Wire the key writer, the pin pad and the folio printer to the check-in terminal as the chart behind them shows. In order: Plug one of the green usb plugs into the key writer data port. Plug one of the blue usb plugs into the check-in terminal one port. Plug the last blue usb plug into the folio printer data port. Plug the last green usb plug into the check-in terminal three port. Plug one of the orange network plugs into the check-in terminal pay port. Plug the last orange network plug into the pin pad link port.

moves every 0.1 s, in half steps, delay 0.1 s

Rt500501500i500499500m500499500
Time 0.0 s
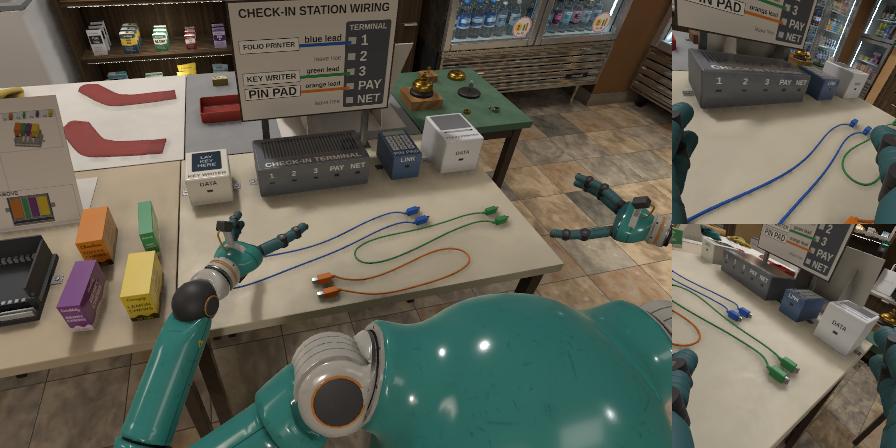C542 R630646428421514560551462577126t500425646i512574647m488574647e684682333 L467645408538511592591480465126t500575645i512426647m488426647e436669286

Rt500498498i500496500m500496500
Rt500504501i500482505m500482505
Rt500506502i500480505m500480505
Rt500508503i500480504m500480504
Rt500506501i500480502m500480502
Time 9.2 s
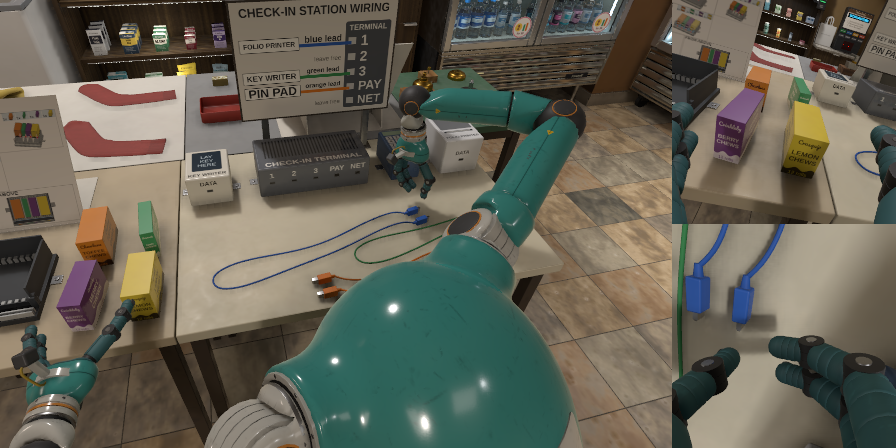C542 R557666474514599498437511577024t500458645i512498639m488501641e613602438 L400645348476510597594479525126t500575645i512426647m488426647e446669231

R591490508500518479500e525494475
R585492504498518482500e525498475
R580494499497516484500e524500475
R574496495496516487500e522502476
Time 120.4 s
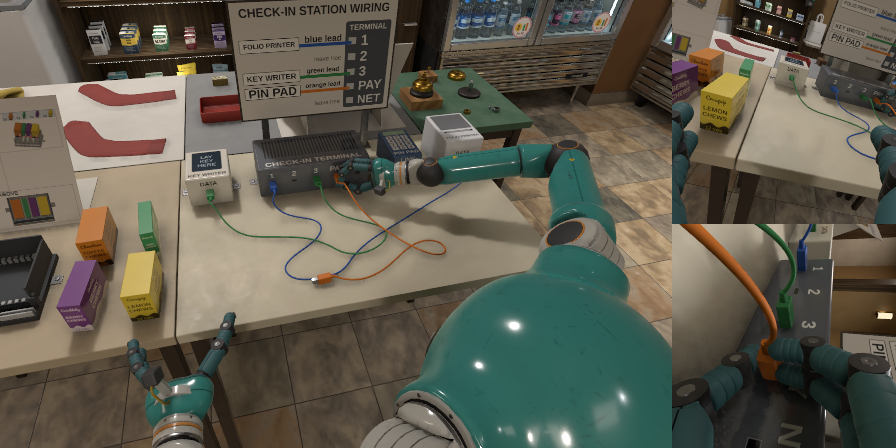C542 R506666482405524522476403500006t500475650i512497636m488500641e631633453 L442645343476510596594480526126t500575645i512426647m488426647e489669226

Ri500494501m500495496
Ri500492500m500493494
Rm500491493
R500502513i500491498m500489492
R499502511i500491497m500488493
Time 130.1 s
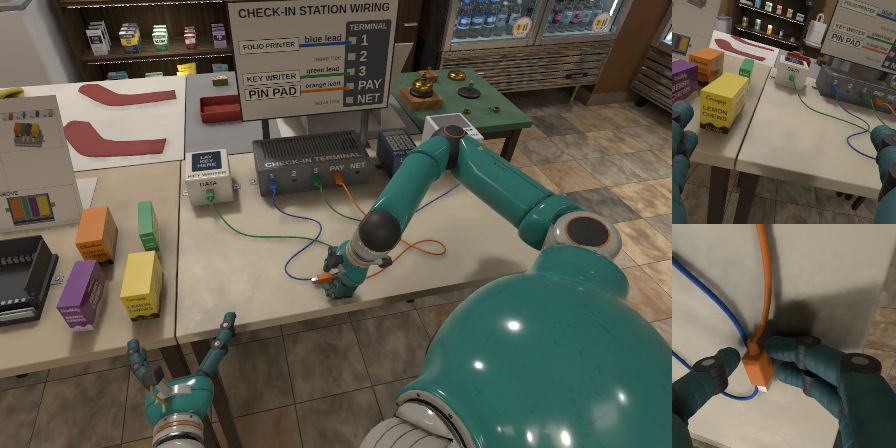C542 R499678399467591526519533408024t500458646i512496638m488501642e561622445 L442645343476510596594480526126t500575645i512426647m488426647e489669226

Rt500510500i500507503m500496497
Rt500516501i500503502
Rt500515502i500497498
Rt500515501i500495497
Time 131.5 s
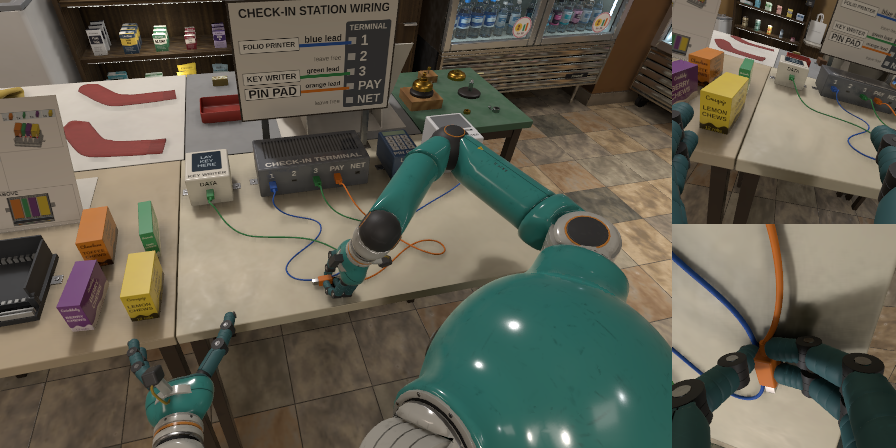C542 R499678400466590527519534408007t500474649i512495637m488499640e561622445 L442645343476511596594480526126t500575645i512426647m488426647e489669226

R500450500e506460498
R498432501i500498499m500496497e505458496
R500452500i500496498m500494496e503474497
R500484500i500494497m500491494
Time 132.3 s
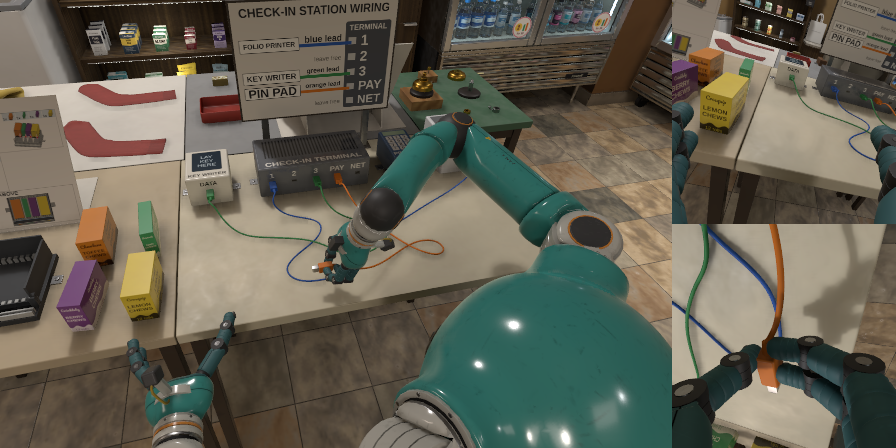C542 R499666399467591525519533407006t500475649i512496637m488501640e563614445 L442645343476510596594480526126t500575645i512426647m488426647e489669226

R528482541479516513500
R536478551474520517500
R538478551474522517500
R536480551473522515500
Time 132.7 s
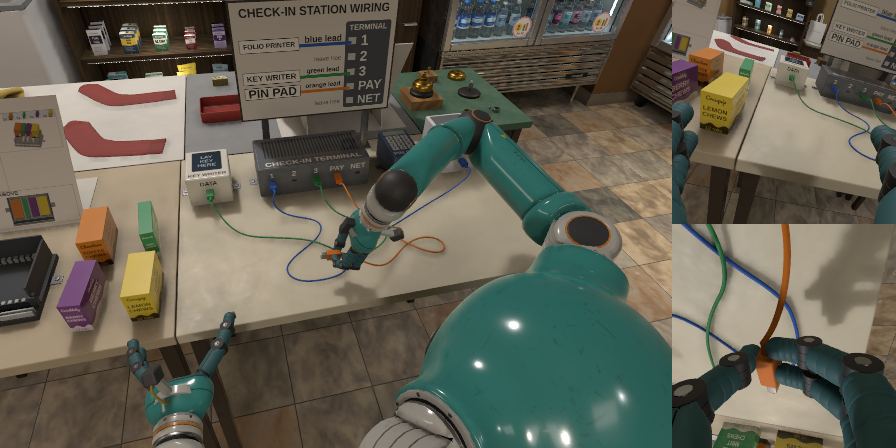C542 R506662408460590516505519402006t500475649i512496637m488500640e582616454 L442645343476510596594480526126t500575645i512426647m488426647e489669226

R536482551471520516500e612502520
R536482551471520516500i500498499m500496499
R537482549474520517500i500497498m500494498
R537484549474520517500i500496497m500491497
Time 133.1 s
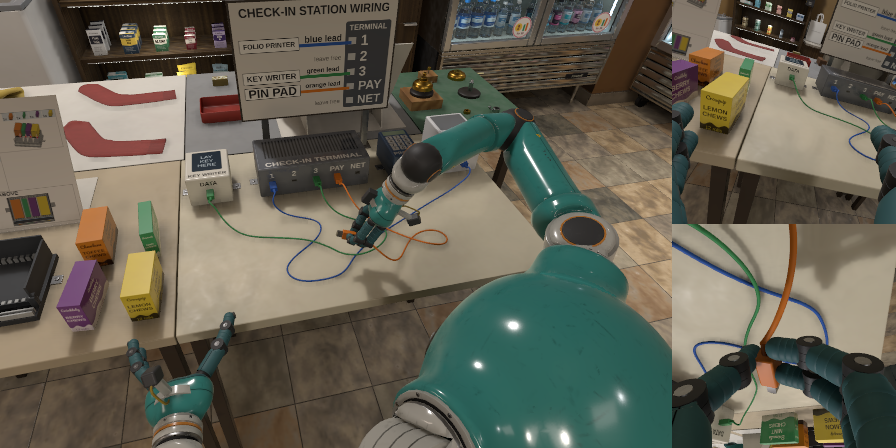C542 R513658419451587505488499401007t500476649i512497637m488501641e606617457 L442645343476510596594480526126t500575645i512426647m488426647e489669226

R535488550473522515500i500493495m500487494
R536490551471522516500i500490493m500486493
R536490551471520516500i500488492m500485490
R535492550471520516500
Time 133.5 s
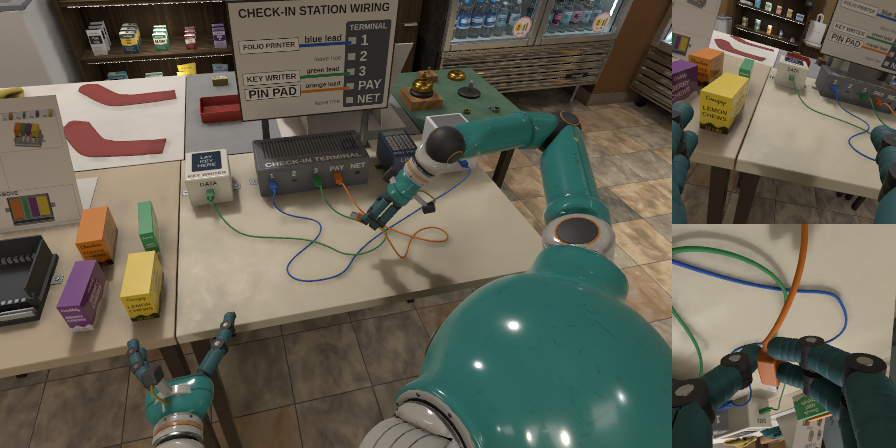C542 R521655429440580497474477406006t500475649i512497637m488500641e630616452 L442645343476510596594480526126t500575645i512426647m488426647e489669226

R535494550473520515500
R535498550473522515500
R535498550472522518500
R537500549472520518500
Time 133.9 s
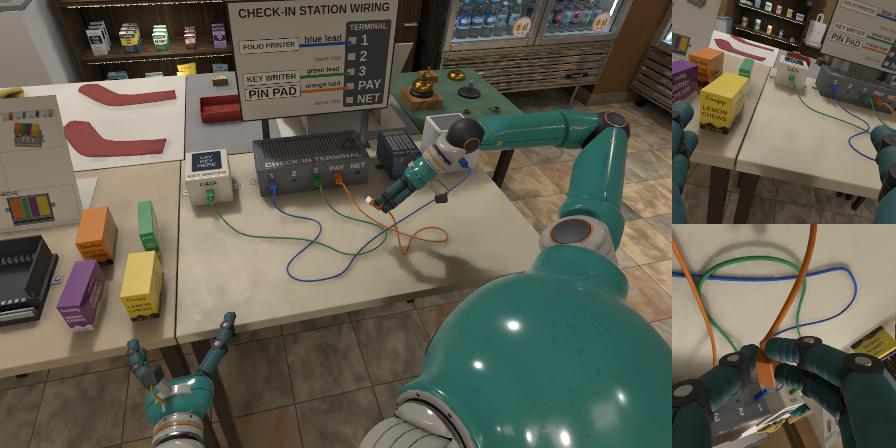C542 R529654440430571492465455418006t500474649i512496636m488500640e646610443 L442645343476510596594480526126t500575645i512426647m488426647e489669226

R536502551473520515500
R535504550473522515500i500498499m500497497
R535506550471522516500i500497499m500495496
R535508550471522516500i500496498m500493495
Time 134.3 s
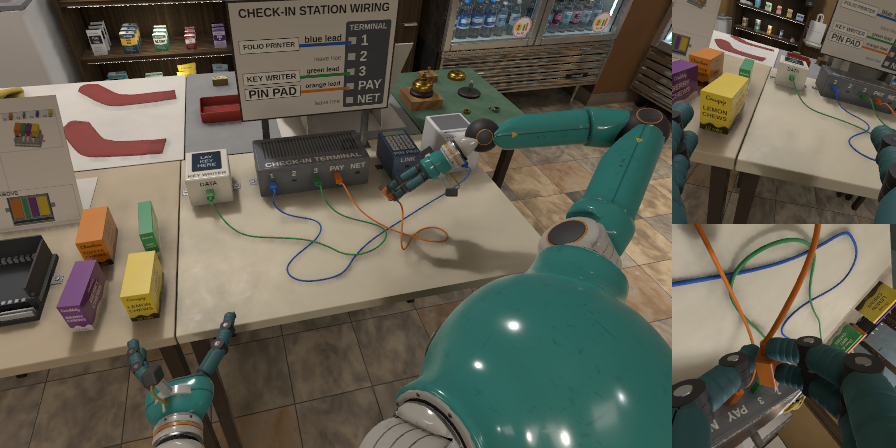C542 R536654449421561490461438432006t500475649i512496637m488500640e653605437 L442645343476510596594479526126t500575645i512426647m488426647e489669226

R535510550474522517500i500493496m500489493
R535512550474522517500i500490494m500486492
R535512550474520517500i500488493
R535514550473520515500
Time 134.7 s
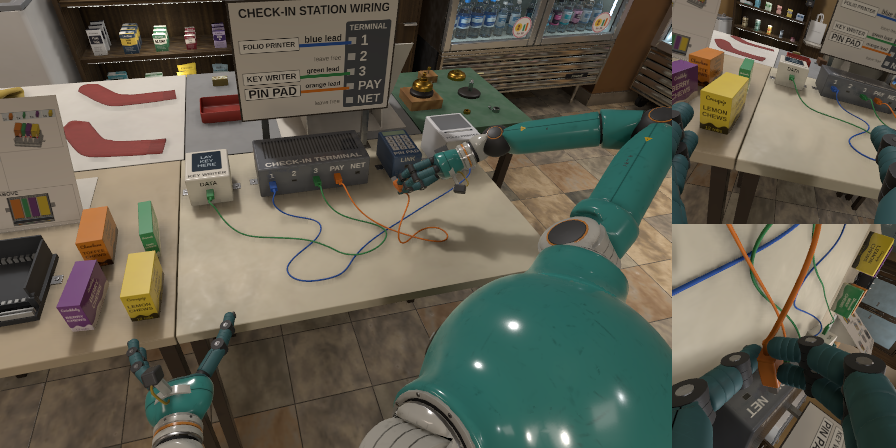C542 R545656461412547493461419456006t500476649i512497637m488501640e657602432 L442645343476510596594480526126t500575645i512426647m488426647e489669226

R535514550471522516500
R534516548472522518500i500498498m500495498
R533516548474520517500i500497496m500493497
R533518548473520515500i500496495m500490496
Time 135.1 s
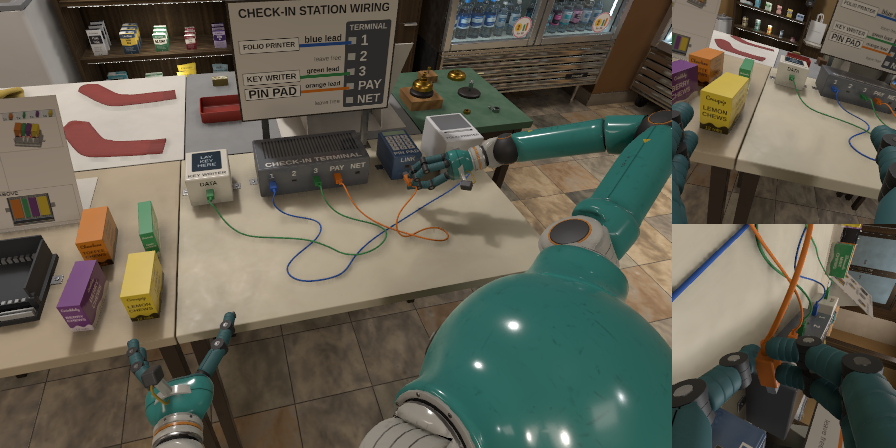C542 R553659472406534499467408479006t500475649i512497637m488501640e658604431 L442645343476510596594480526126t500575645i512426647m488426647e489669226

R531516544473520515500i500493494m500487494
R521510527484514509500i500490493m500486492
R508504510i500488493m500485490
hold
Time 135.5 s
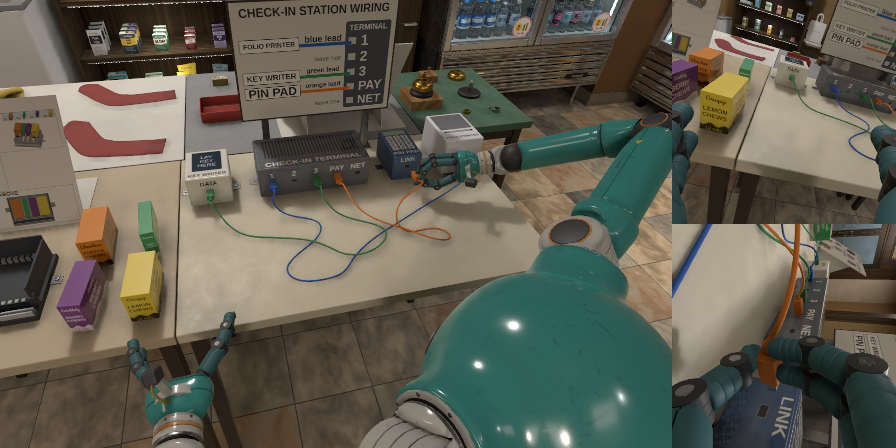C542 R558661480404526506474404496006t500475649i512497636m488500641e658605432 L442645343476511596594480526126t500575645i512426647m488426647e489669226

R500500500500500500500
Ri500497500m500496498
Ri500496499m500495496
R497506509501498497500i500495498m500493495
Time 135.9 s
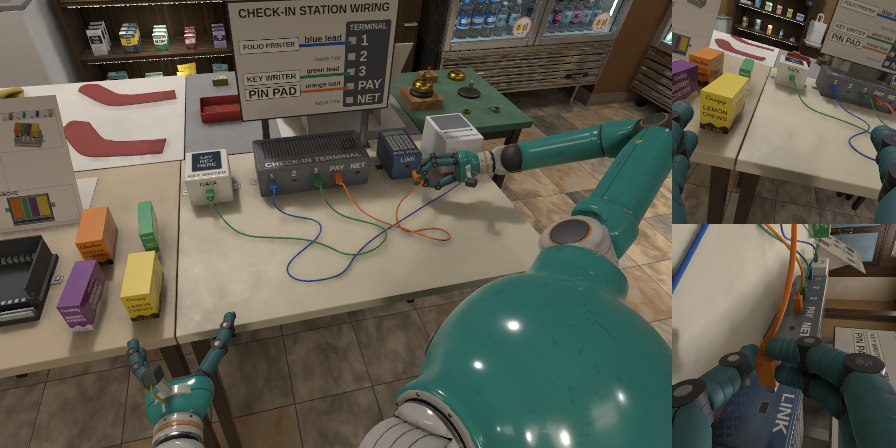C542 R558661480404526506474404496006t500475649i512496637m488500640e658605432 L442645343476511596594480526126t500575645i512426647m488426647e489669226

R494516525501494491500i500493496m500489493
R494518527501494491500i500491494m500486491
R496508514501496496500i500489492
hold
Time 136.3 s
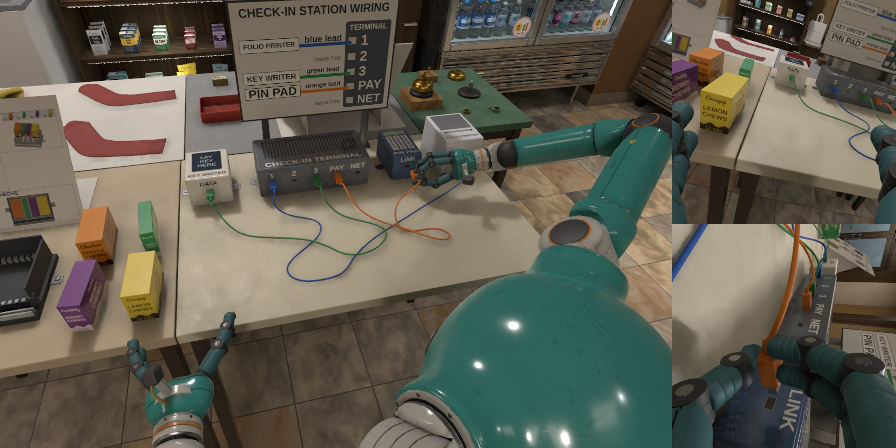C542 R557664484405530503470405494006t500476649i512496637m488501640e655607436 L442645343476511596594480526126t500575645i512426647m488426647e489669226

hold
R500500500
R499502503500502500500
R498504513498508501500
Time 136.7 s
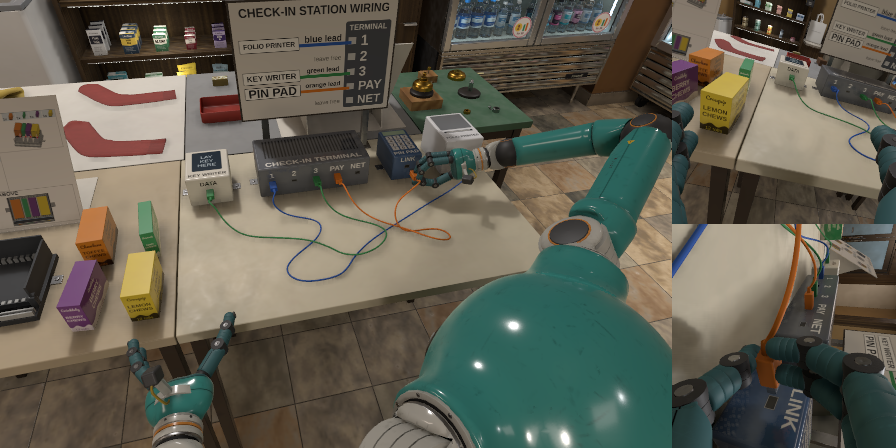C542 R557664484405531503469405494006t500475649i512496637m488500640e655607436 L442645343476511596594480526126t500575645i512426647m488426647e489669226

R495506523496516499500
R491506524
R489502518500504500500
R492502513500502500500
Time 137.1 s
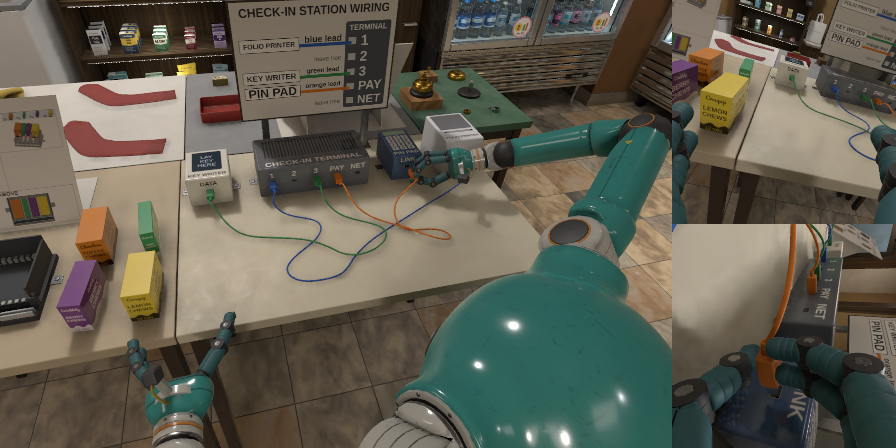C542 R556665488405531509469405498006t500475649i512496637m488500640e655608436 L442645343476510596594480526126t500575645i512426647m488426647e489669226

R492500509
R494500506500498500500
R496500506500492500500
R501500510500486500500
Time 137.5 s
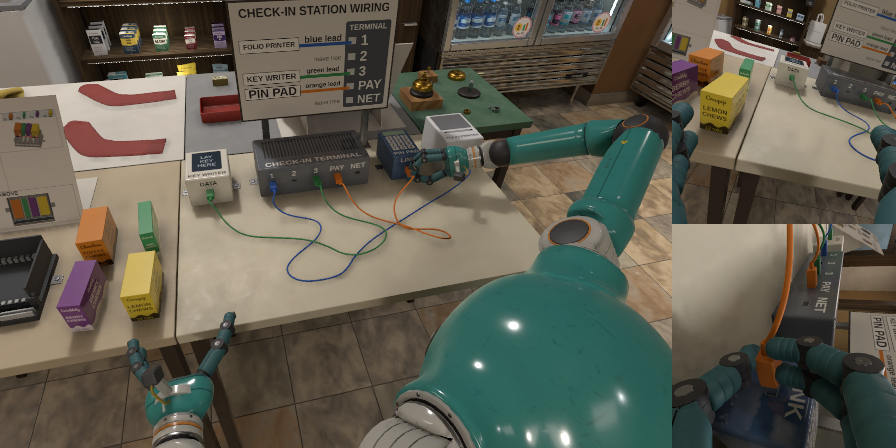C542 R554665490405531508469405498006t500475649i512496637m488500639e653610439 L442645343476510596594480526126t500575645i512426647m488426647e489669226

R507500515500484500500
R506500513500490500500
hold
Ri500498499m500497500
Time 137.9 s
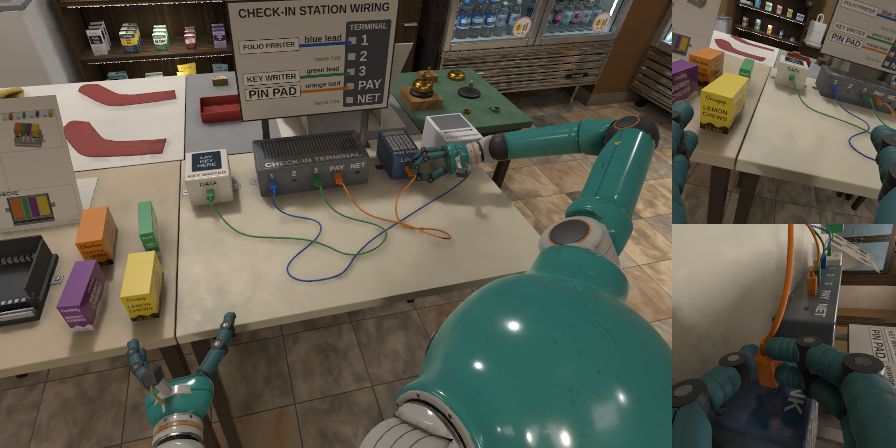C542 R555665492405531500469405496006t500475649i512496637m488500639e651611440 L442645343476511596594480526126t500575645i512426647m488426647e489669226

Rm500495499
R499500504i500496498m500493499
R499498511497492499500i500493496m500489496
R501496515493486498500i500491494m500488494
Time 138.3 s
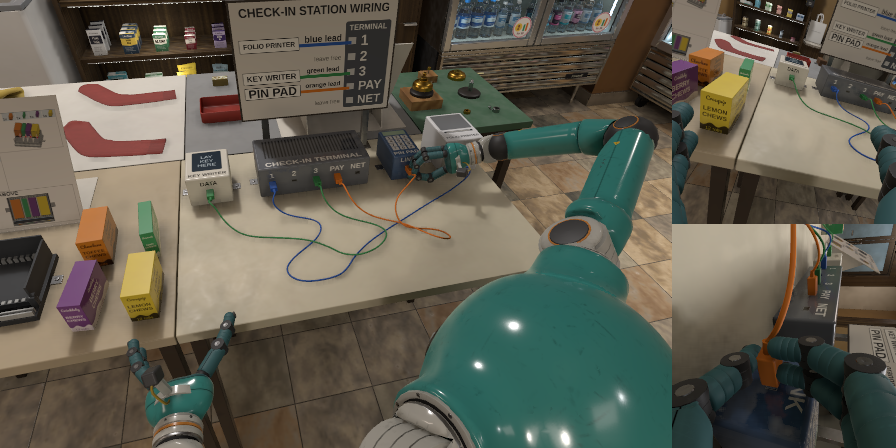C542 R556665492405531499469405496006t500476649i512497637m488501641e650612441 L442645343476510596594480526126t500575645i512426647m488426647e489669226

R498498513497496499500i500489493m500486492
R495500510507512502500
R494502508514520504500
R496504508514518504500i500499499m500497497
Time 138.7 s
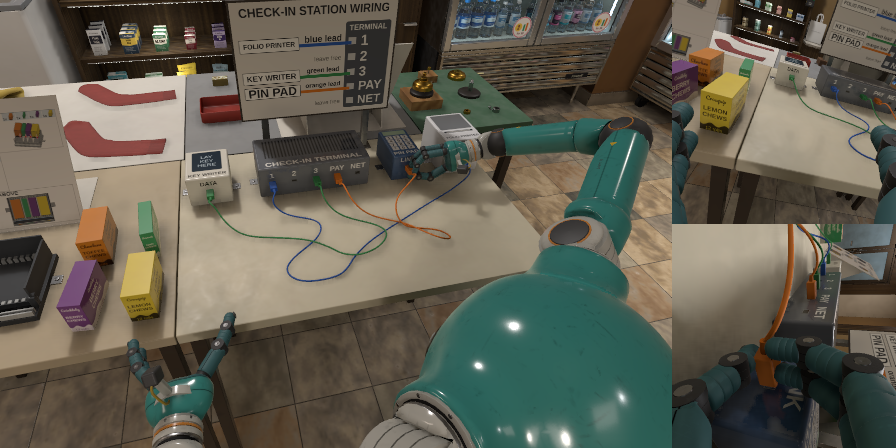C542 R555665492405531497469405496006t500474650i512495637m488499640e650612441 L442645343476510596594480526126t500575645i512426647m488426647e489669226

R500504513511500503500i500498498m500496496
R504502518504480501500m500495495
R502498518497488499500i500495497m500492494
R496496514492506496500i500492496m500490493
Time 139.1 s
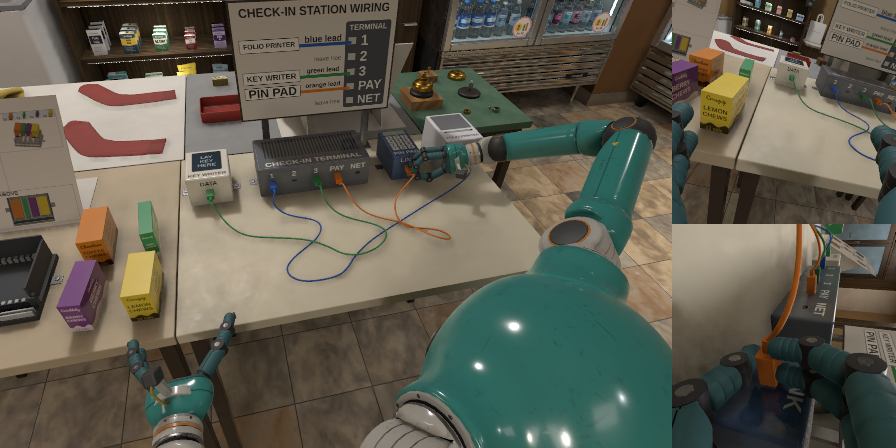C542 R555665493404529498471405490007t500476649i512497637m488501640e650613442 L442645343476510596594480526126t500575645i512426647m488426647e489669226

R494494515490518495500i500489494m500486492
R494496513489518497500
R499498515497502499500
R504502518509484501500
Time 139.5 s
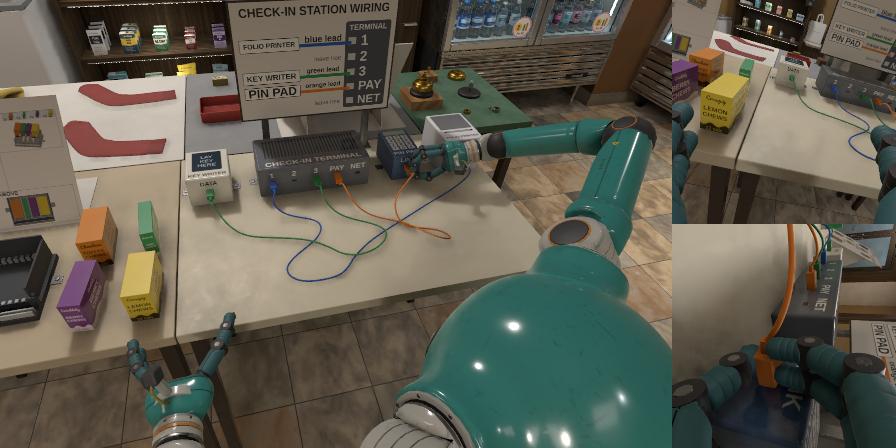C542 R554664493405531502469405501006t500474650i512495636m488499639e650612441 L442645343476510596594480526126t500575645i512426647m488426647e489669226

R503502516509490501500i500498499m500497500
R500502513504504501500m500496500
R500500513503510501500i500496498m500494500
Ri500494496m500491498
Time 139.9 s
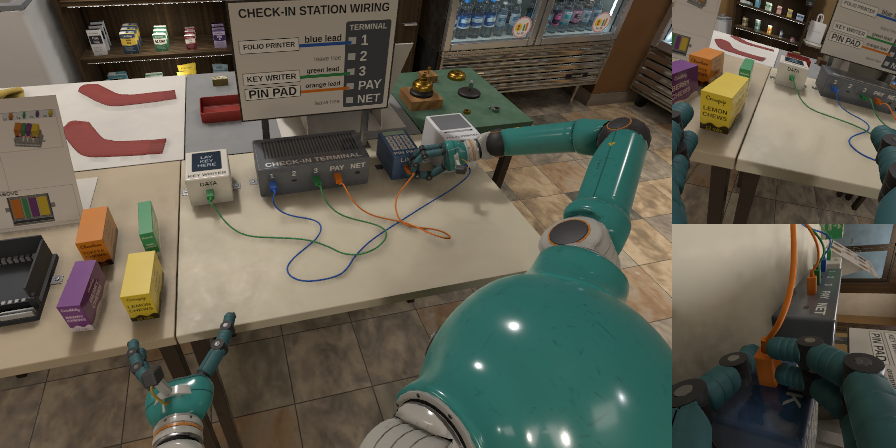C542 R555665494405531498469405495007t500475649i512497637m488500640e650613442 L442645343476510596594480526126t500575645i512426647m488426647e489669226

Ri500492495m500488496
Ri500491494m500487493
R499500511
R499500504
R501500496
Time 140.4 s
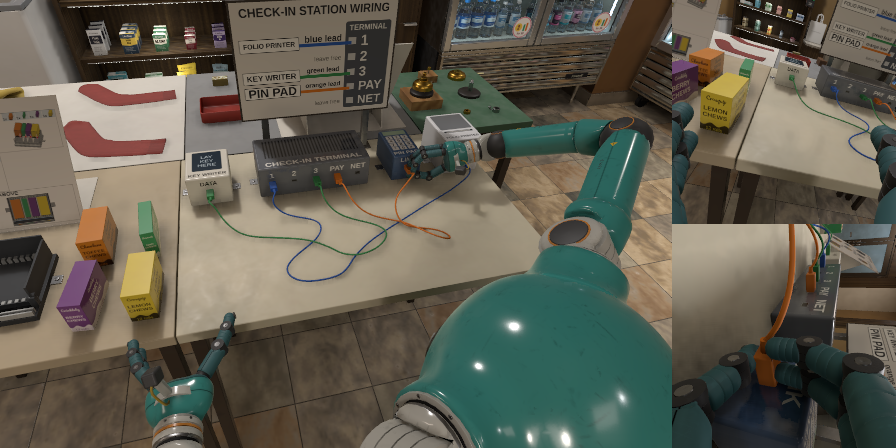C542 R555665494405530500470405495006t500474650i512496637m488499641e650612441 L442645343476510596594480526126t500575645i512426647m488426647e489669226

R500500494
Ri500498499m500497496
Ri500497498
Ri500496497m500497496
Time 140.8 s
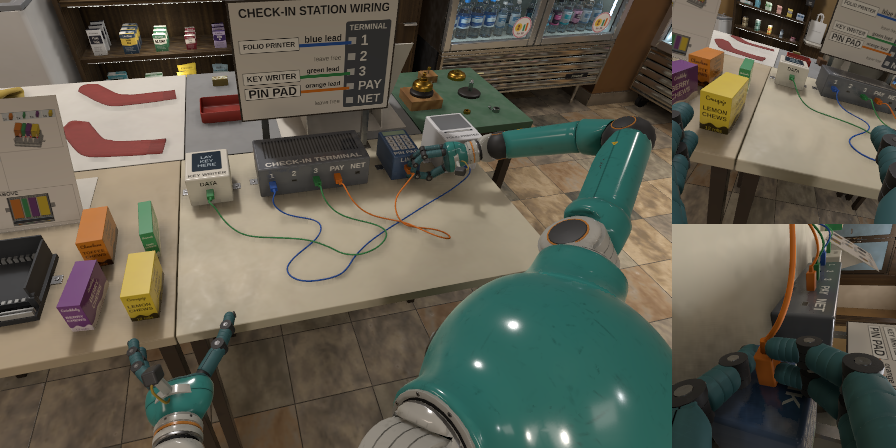C542 R555665493405531501469405495007t500475650i512496637m488500640e650612441 L442645343476511596594480526126t500575645i512426647m488426647e489669226

Rt500499499i500496497m500497498
Rt500482499m500497500
Rt500482499i500495497m500497501
Rt500481499i500497499m500497502
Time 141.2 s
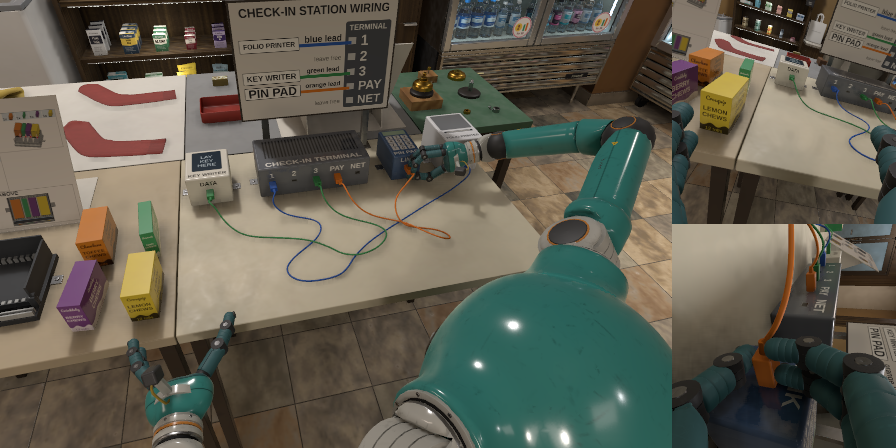C542 R555664493405530500470405495017t500463649i512494635m488499640e650612441 L442645343476510596594480526126t500575645i512426647m488426647e489669226

Rt500482497i500501501m500498502
Rt500490498i500502502m500501503
Rt500496499m500503502
Rt500501500i500502501m500505501
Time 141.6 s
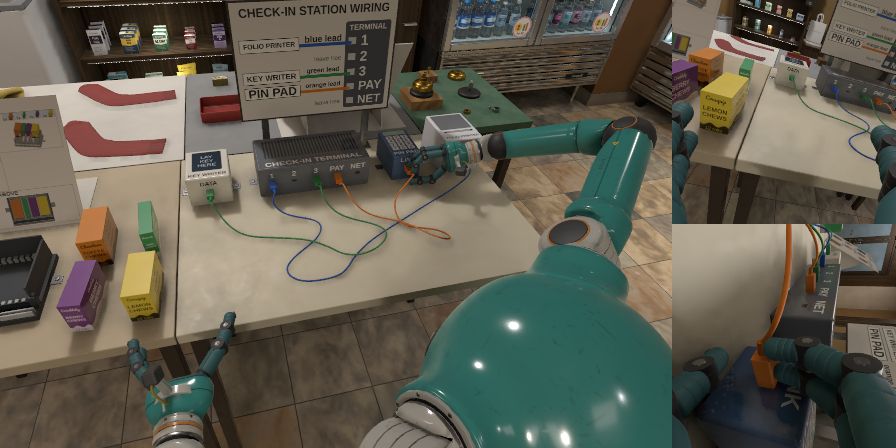C542 R555664493405530500470405495032t500448647i512495636m488500643e651612441 L442645343476511596594480526126t500575645i512426647m488426647e489669226

Rt500502501m500505499
Rm500502498
Rm500499499
Rt500503499i500501501m500498499
Rt500505499i500502502
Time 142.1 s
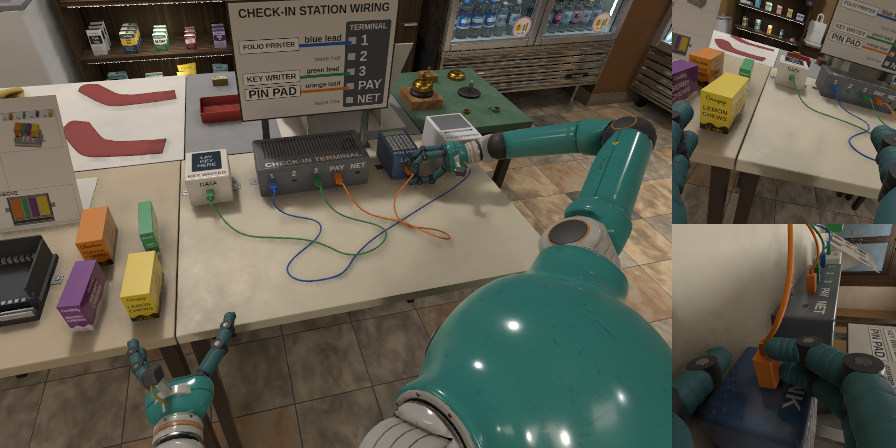C542 R555665493405531500469405495031t500451648i512496637m488502642e651612441 L442645343476511596594480526126t500575645i512426647m488426647e489669226

Rt500505498
R503496503t500504499m500499500
R511488503
R533476498
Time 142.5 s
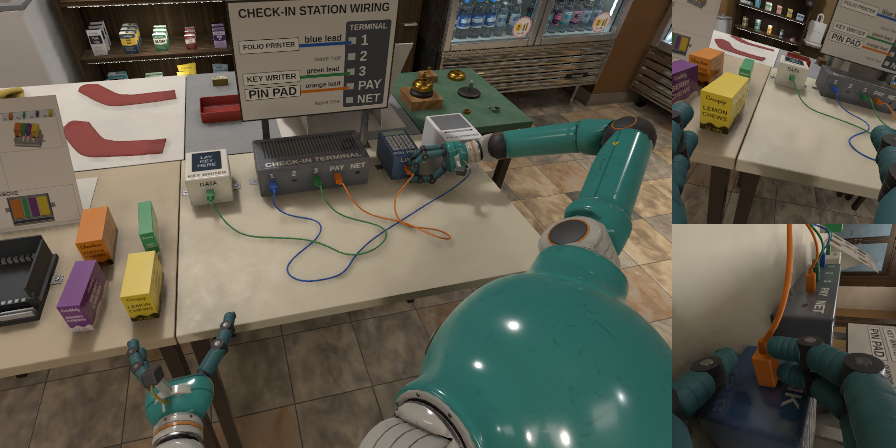C542 R556664493405531500470405495026t500456646i512497638m488501642e651611440 L442645343476511596594480526126t500575645i512426647m488426647e489669226

R553464487t500501500
R546446468
R529430453
R517428442
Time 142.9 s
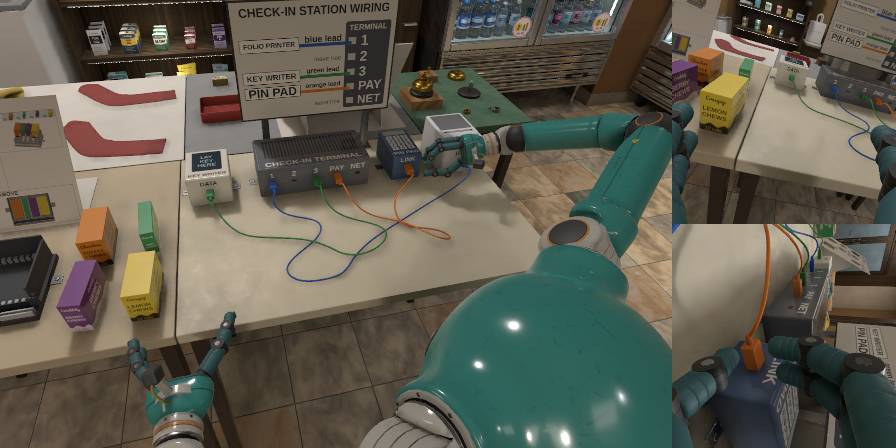C542 R564655488405530501470405495025t500457646i512497638m488501642e656606434 L442645343476510596594480526126t500575645i512426647m488426647e489669226

R516440440e536468442
R512464458
R503486484500498500500
hold
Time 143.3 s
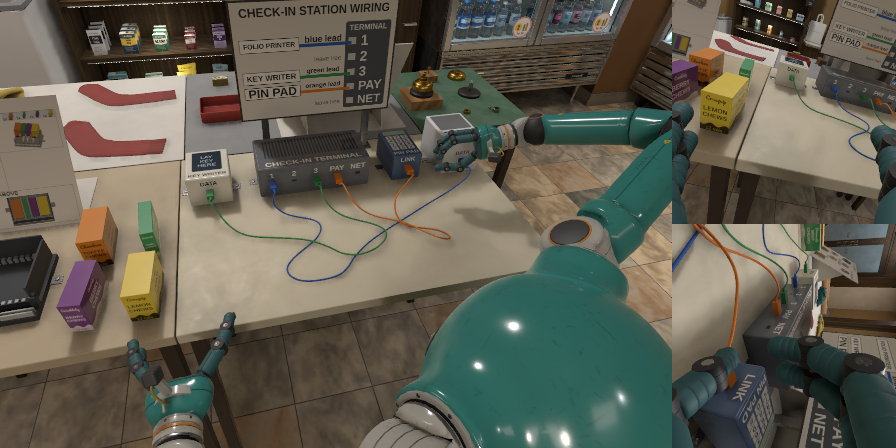C542 R567644478405531501469405495025t500457646i512497638m488501642e663598422 L442645343476510596594479526126t500575645i512426647m488426647e489669226

hold
hold
hold
R495474470t500507499i500537508m500528505
R489446440t500499499i500545508m500536505
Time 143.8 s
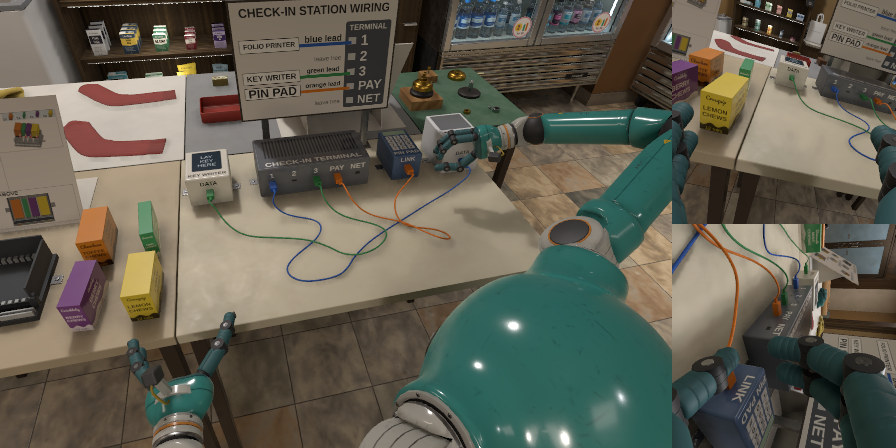C542 R567644478405531500469405495026t500457646i512498639m488502642e664597421 L442645343476511596594480526126t500575645i512426647m488426647e489669226

R487434428t500489499i500542506m500541504
R487436428t500485500i500530501m500532501
R487440435m500520499
R488448443
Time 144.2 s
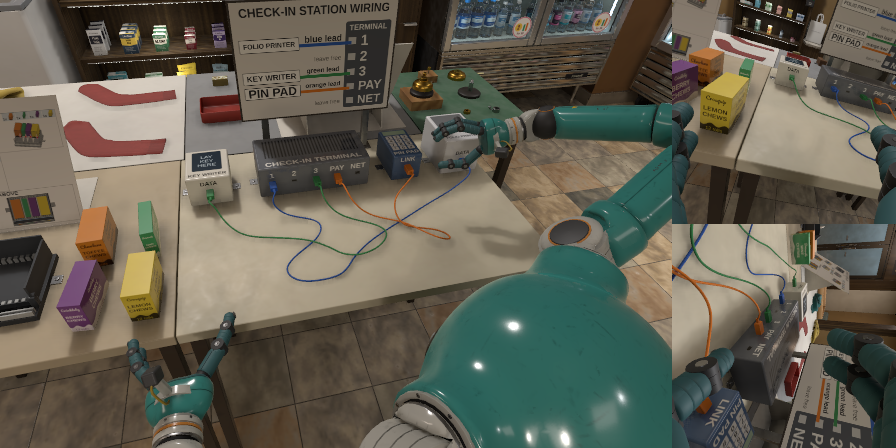C542 R564630462405531500469405495081t500448645i512547647m488546648e668590408 L442645343476510596594480526126t500575645i512426647m488426647e489669226

R493468465
Rm500502500
R500500500
hold
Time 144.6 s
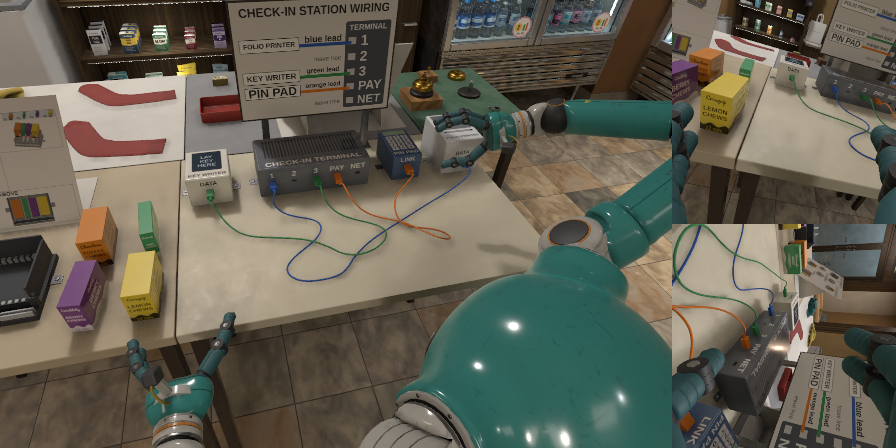C542 R562624456405531500469405495090t500446645i512552647m488552646e668589405 L442645343476510596594480526126t500575645i512426647m488426647e489669226

hold
hold
hold
hold
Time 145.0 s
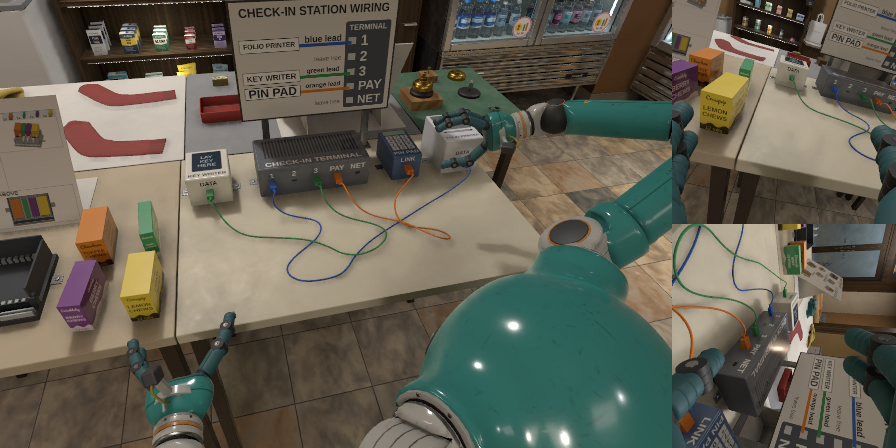C542 R562624456405530500470405495090t500446645i512552647m488553647e668589405 L442645343476510596594480526126t500575645i512426647m488426647e489669226

hold
hold
hold
hold
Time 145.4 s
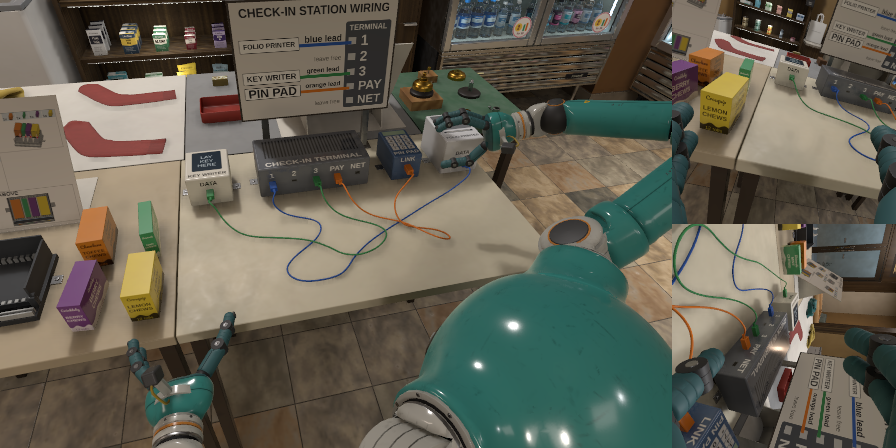C542 R562624456405530500470405495090t500446645i512552647m488553647e668589405 L442645343476511596594480526126t500575645i512426647m488426647e489669226

done
